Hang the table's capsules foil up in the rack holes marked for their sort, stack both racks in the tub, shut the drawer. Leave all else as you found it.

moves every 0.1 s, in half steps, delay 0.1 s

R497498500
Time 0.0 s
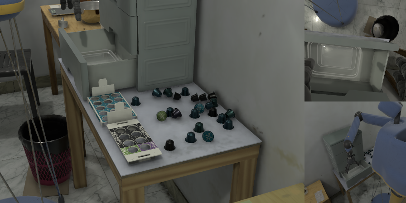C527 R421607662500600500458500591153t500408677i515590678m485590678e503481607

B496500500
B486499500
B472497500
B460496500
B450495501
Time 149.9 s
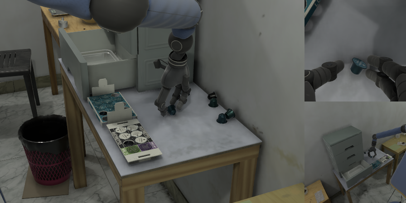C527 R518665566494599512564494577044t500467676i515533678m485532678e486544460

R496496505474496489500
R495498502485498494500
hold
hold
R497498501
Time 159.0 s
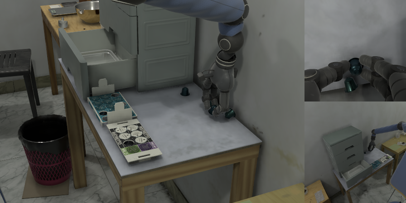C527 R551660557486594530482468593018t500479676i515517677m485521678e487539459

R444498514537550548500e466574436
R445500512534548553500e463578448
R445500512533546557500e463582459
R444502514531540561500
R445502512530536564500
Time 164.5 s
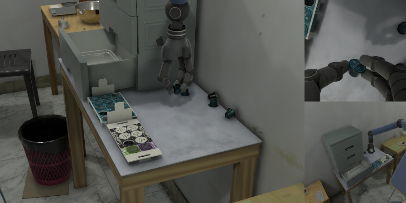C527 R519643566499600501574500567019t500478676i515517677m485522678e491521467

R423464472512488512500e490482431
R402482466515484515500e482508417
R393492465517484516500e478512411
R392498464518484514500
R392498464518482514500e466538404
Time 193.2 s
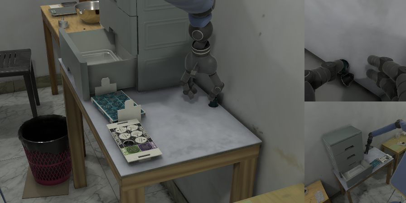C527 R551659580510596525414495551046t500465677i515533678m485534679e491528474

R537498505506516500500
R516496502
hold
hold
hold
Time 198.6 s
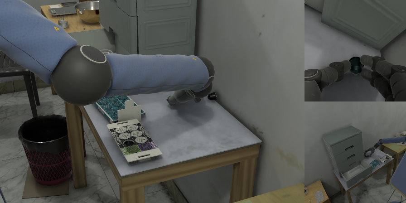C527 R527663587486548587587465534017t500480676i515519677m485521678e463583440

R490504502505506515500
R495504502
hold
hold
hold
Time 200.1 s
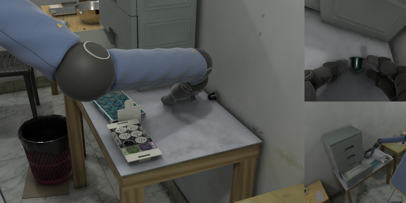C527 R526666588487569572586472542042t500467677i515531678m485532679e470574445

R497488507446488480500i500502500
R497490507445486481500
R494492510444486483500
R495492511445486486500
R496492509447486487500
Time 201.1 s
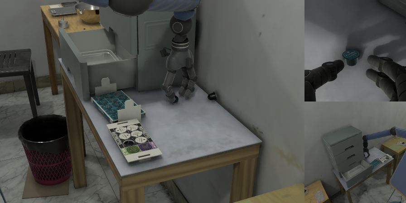C527 R526664589500600501570500571044t500466677i515533678m485533679e488547492

R498498499498500499500
hold
hold
hold
hold
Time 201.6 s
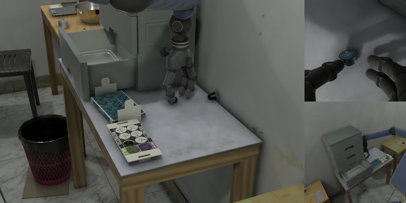C527 R526664589500600500570500571044t500466677i515533678m485533679e488547493

hold
R478502500500472500500t500508500i500493500m500491499e506474502
R462508497500446500500t500512500i500488500m500487499e508468501
R471508497500454500500t500512500i500488500m500487500e504486502
R486510496500476500500t500502500i500499500m500499500
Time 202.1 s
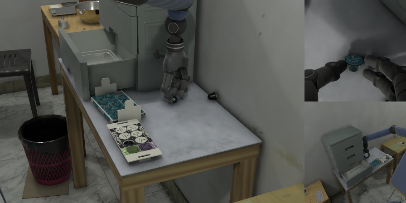C527 R521666589500600500548500588024t500477677i515523678m485522678e489542493

R496504498500490500500t500505498i500497499m500497499
Rm500497499
Rt500505499i500496499m500495499
R497494501
R497480501
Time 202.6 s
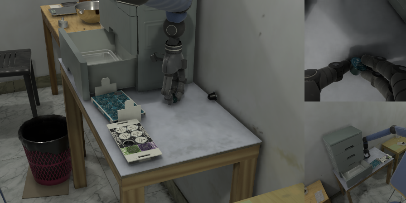C527 R520667588500600500544500590020t500479676i515520677m485522678e489543493

R497466501
R493454501500494500500t500503499i500498500m500495499
R485454500500482500500t500504499
R470468499500456500500
R454486501502430501500e504480491
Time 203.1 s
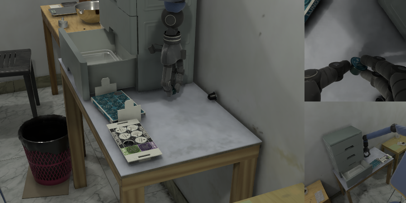C527 R517658588500600500528500596018t500480676i515519677m485522678e490537490

R444494500502412501500m500494498e504476491
R438494498502402501500e504476491
R437494500504396502500e504476491
R437496500504396500500e503478493
R442496500504402500500e501488492
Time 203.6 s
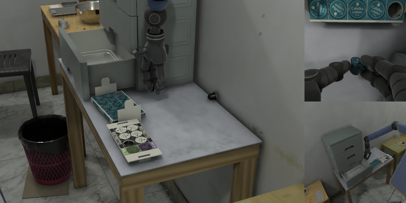C527 R501657588499600503439497579018t500480676i515519677m485521678e492529487

R445496501504408500500e500496494
R445496501505406498500
R443496502505400498500
R442496504503396497500
R442494509506396496500e503472514
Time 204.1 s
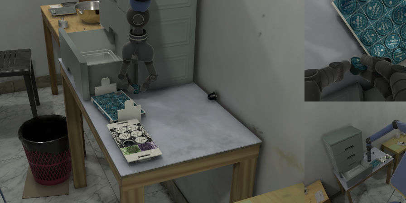C527 R486657589497600506400497497018t500480676i515519677m485521678e492525487

R442496509506400496500e503470514
R445496507506406496500e501478518
R456498506505428498500e501488509
R475498503503454497500e500494504
R486502503503478499500e500502506
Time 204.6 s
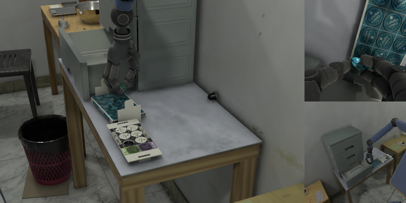C527 R474657590496600508430503429018t500480676i515519677m485521678e493519490

R495504502500494500500
R497504501
hold
hold
R498502499
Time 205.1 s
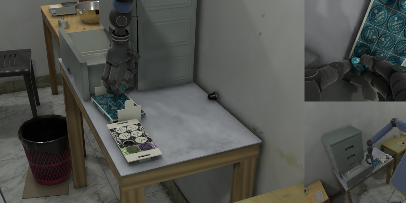C527 R473658591496600508432503427018t500480676i515519677m485521678e493519491

R498506499t500502499m500498499
R498504499t500499500i500501500m500501500
Rt500498500i500502500m500502500
R497494501t500497500i500504500m500503500
R499492502t500496500i500505500m500504500
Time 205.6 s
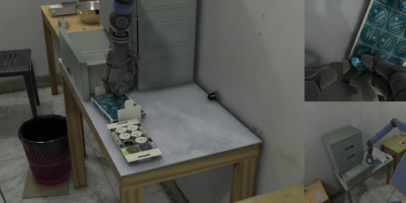C527 R473659590496600508431503427022t500478676i515521677m485523678e493520491

R514494502500510500500t500490500i500510500m500509500
R535498499500524500500t500487500i500513501m500511500
R563500500500542500500
R591498501501558498500t500494500
R603498502501566498500e499516482
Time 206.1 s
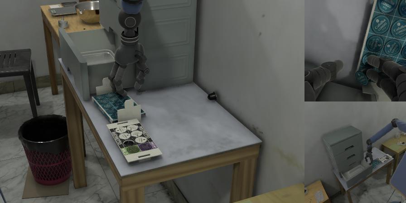C527 R488658590498600509413503451049t500464676i515534678m485535678e492522487

R605500502503570499500e498518488
R607500503504570500500e498524490
R607498503504570500500e497528497
R607500503505570498500e498526506
R608500506505570498500
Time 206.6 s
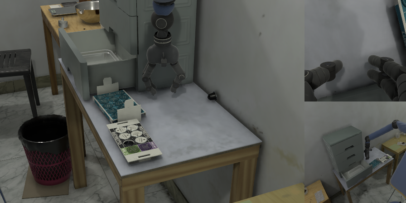C527 R518659591504599511401502517050t500463676i515535678m485536678e492527486

R608498506507570499500
R606498505507570499500
R604500504509568499500
R599498506509564499500
R573498506506548500500
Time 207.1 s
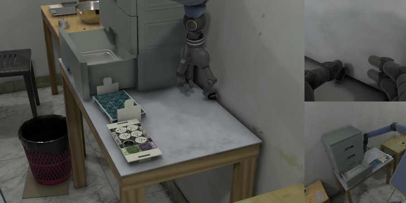C527 R548660592510599513433497574050t500463676i515535678m485536678e491535491

R544498508504530500500
R518498503502514496500e498504514
R502496501
R497494501501500498500
hold
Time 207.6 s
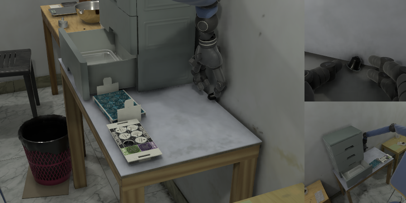C527 R555660592512598514444496583050t500463676i515535678m485536678e490536494

Rt500504500i500496500m500495500
R497502501t500505500i500495500
R497506501i500495500m500494500
R497508501t500501500i500499500m500499500
R497508501t500504499i500497499m500496499
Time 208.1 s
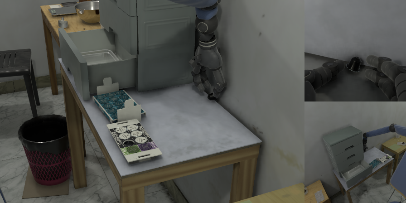C527 R555661592512598514444495582040t500468676i515530678m485530678e490537494

R497508501t500501500i500499500m500498500
R499508502t500504499i500497499m500496499
R499508502t500500501i500499500m500500501
R497506503t500502500i500499500m500498500
R497506503t500499501i500500501m500501501
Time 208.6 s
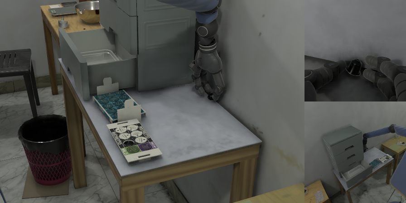C527 R555665593512598514444496582035t500470676i515528678m485528678e490539496

R499506502m500501500
R499506502
R499506502
R498506499
R496504498
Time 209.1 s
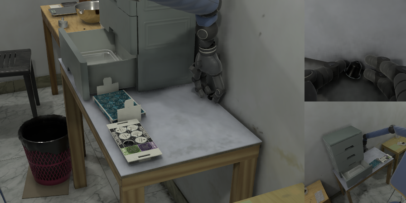C527 R555667593512598514444496582036t500470677i515528678m485529678e489541497

R497496501
hold
hold
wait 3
R496496498t500501500i500498500m500499500
Rt500506500i500494500m500494500
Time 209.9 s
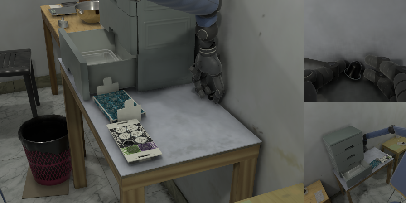C527 R555667593512598514444496582036t500470677i515528678m485529678e489541497

hold
R498496499t500506500i500494500m500494500
Rt500506500i500495500m500494500
Rt500503499i500498499m500498499
Rt500505498i500496498m500496498
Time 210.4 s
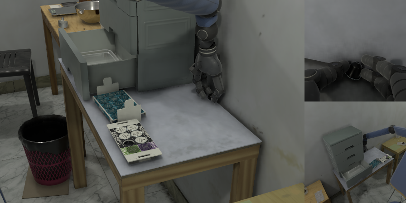C527 R555667593512598514444496582021t500478677i515520678m485522679e489541496

Rm500496498
Rm500495499
R497494501i500498500
R496484500
R494472498
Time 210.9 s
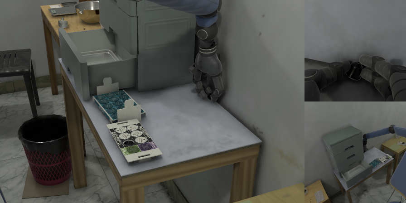C527 R555666593512598514444496582018t500479676i515517677m485522678e490540496

R490460492
R485452485497502501500
R471464466497504501500
R454484449497504501500
R440494430497506503500
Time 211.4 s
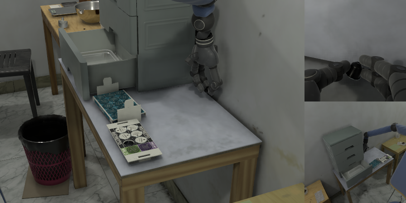C527 R549658585513598512446497584018t500479676i515516677m485522678e491536484

R433494422498506504500e497494414
R430496419498506504500
R428494418497506503500
R429496416495508502500
R429496416496508505500
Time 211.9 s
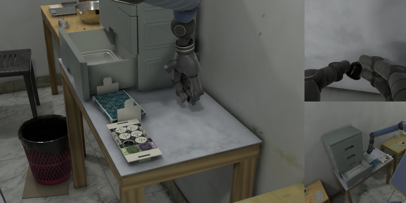C527 R530657562512599509451498587018t500479676i515516677m485522678e488534458

R428496418496506505500e482496423
R430496417497506503500e480492427
R430494419497508503500e477494425
R429496416497508503500e474496427
R428496418497506503500
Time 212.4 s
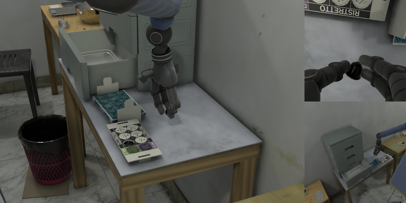C527 R511656539511599506458500591018t500479676i515516677m485522678e482532436

R430494419497506503500
R430494419494508504500
R432496418494508504500
R434496423497506503500e463494433
R441496432497506501500e466490441
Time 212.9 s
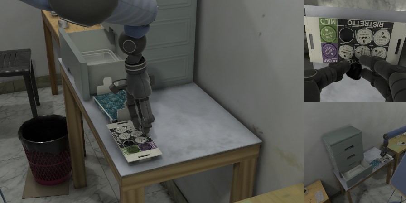C527 R492655516509600502464502593018t500479676i515516677m485522678e472531416

R458498455497504501500
R476502475
R489504491
R496504498
Rm500494498
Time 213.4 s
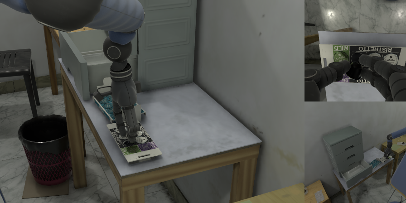C527 R486657509509600501465503594018t500479676i515516677m485522678e468530410

hold
hold
R497502501t500501500m500497499
R497506501t500501500m500501500
R499504502t500499500i500502500m500502500
Rt500497500i500503500m500503500
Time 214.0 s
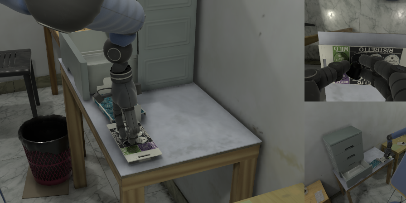C527 R486658509509600500465503594019t500478676i515516677m485523678e468531410

R497494501t500496500i500505500m500504500
R496490500t500492500i500510501m500507500
R497480501t500484500i500518501m500514500
R497472501t500477500i500525501m500521500
R498470499497496501500t500473500i500528500m500525499
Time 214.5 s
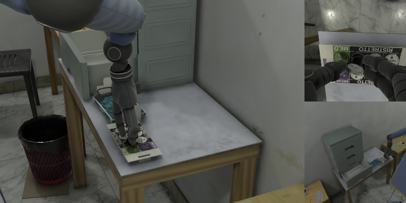C527 R486655509509600501465503594044t500466676i515530678m485533678e468530409

R500474500497486501500t500473500i500529500m500527500
R502486501497470501500t500473500i500529500m500528500
R503498499497454503500t500481500i500521500m500521500e500494500
R503502499495442502500t500489500
R504502500495436502500
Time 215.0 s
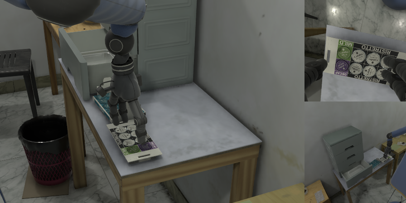C527 R487652509507600500440504580121t500428677i515571678m485571679e469527410

R504504500497434503500t500498500
R504504502497434503500e504492506
R504502502497434503500i500501500
R504502500497434503500
R505504498497434503500
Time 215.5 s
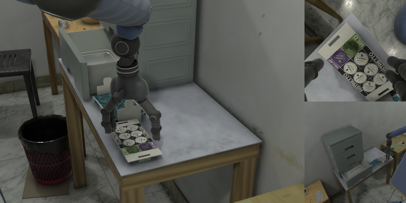C527 R489654509504600500404504528126t500425677i515573678m485574678e470526411

R504502500498434504500
R503502499498436504500
R503502499499442502500e503492503
R502502501499458502500
R499498502500474500500
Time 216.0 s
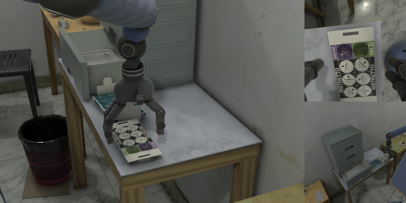C527 R490655508501600500405501470126t500425677i515573678m485574678e471525413

R498498499500488500500
hold
hold
hold
R499522502t500509500i500492500m500492500
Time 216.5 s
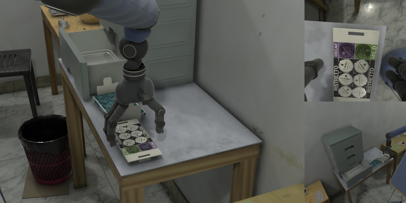C527 R490655508500600500407500462126t500425677i515573678m485574678e471525412

R499542502t500512500i500489500m500489500
R499538502500502500500i500489500m500489500
R498522504t500506500i500490500m500490500
R497508501t500504500i500496500m500496500
R497500501t500501500i500496500m500496500
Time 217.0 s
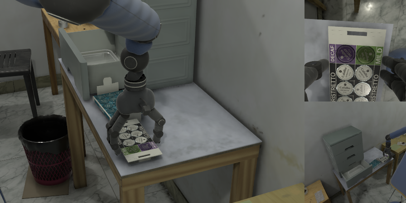C527 R491664508500600500407500463102t500437677i515561678m485561678e471529415

Rt500496500i500499500m500499500
R497498501t500499500i500496500m500497500
Rt500503501i500495500m500495500
R497496501i500495500m500495500
R497484501t500509500i500491500m500491500
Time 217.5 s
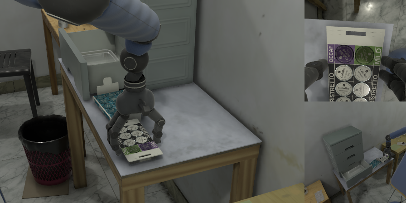C527 R491664509500600500407500463101t500435677i515558678m485559678e471529414

R497468501
R498444499t500509500
R497422501m500492500e495464485
R498410506e497456486
R495410513
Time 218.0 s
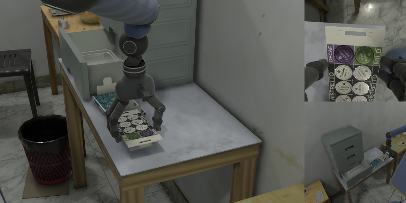C527 R491648509501600501407501463100t500435677i515557678m485557678e470521411

R487428536499498502500
R481452566501496503500
R473478591501496503500
R469494606504496502500e541506578
R465502611504494502500t500508500i500493500m500494500e541510584
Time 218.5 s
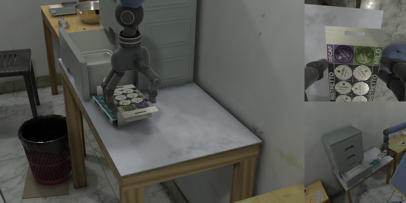C527 R485637528499600502408500460100t500435677i515557678m485557678e478519425

R466502609504494502500e538516591
R466502609504496502500e534514590
R466500607504496502500i500494500
R470502594504496502500
R475504576504496502500
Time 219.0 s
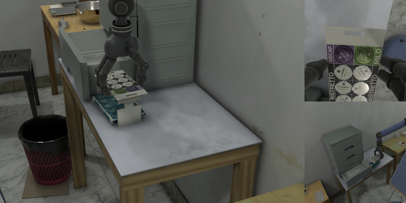C527 R477639557498600504410500456100t500435677i515557678m485557678e488522452

R483514545
R492524518
R497524503t500507500
R498518499503500499500
R497508501
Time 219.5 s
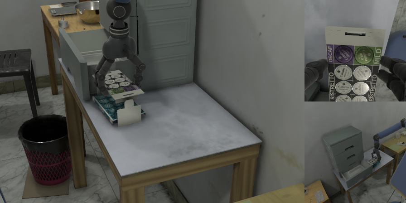C527 R475645563497600506411500455100t500435676i515557678m485557678e489527457

hold
hold
R497498501
Ri500495500m500495500
R497502501502500501500
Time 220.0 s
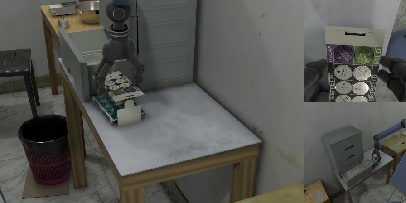C527 R475645564497600506411500455100t500435676i515557678m485557678e489527457

R498504504
R498506504502502501500e499502497
R498504504
R497504501500500500500
R497506501
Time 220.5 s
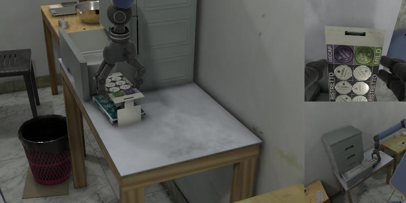C527 R475648564496600507410500456100t500435676i515557678m485557678e489528457

R497506501
R498506499
R498508499
R497508501
R497508501
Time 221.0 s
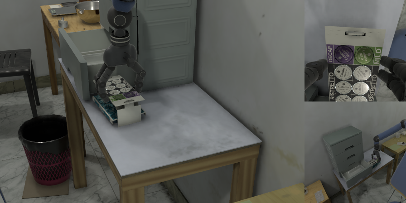C527 R475650564496600507410500456100t500435676i515557678m485557678e489530458

R497508501
R496508500
R496508500
R498508499
R500506500
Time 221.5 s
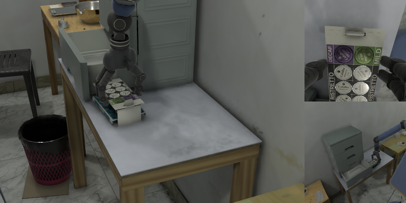C527 R475654564496600507410500456100t500435676i515557678m485557678e488532458

R497506501
R497506501
R497504501
R497496501
hold
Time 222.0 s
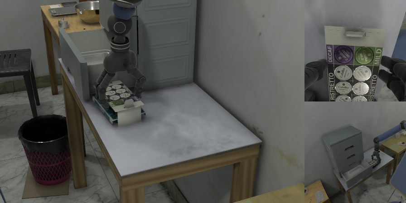C527 R475655564496600507410500456100t500435676i515557678m485557678e488533458

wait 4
Rt500505501i500496500m500496500
R497496501t500502500i500499500m500499500
R497494501t500499500i500501500m500501500
R497490501t500498500i500502500m500502500
R497482501t500497500i500504500m500504500
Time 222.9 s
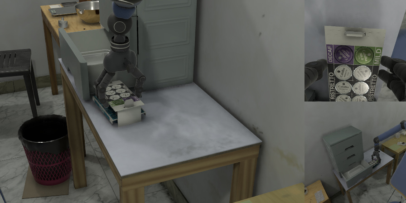C527 R475654564496600507410500456103t500433676i515558678m485559678e488532458

R497474501500502500500t500496500i500505500m500505500
R497472503498510499500t500490500i500513500m500513500
R496476505497524501500t500487500i500518500m500517500
R495486511497548501500t500492500
R494496515496572498500t500496500
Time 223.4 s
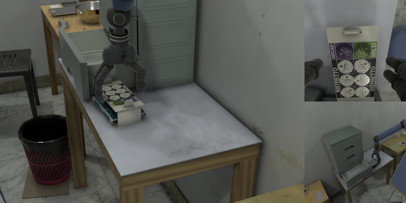C527 R475649565497600507403499475134t500420676i515576678m485576679e489531458

R491500516496584498500e502512520
R492498520498586499500
R492496520498586499500
R491498516498586499500
R491498516501584498500e505492524
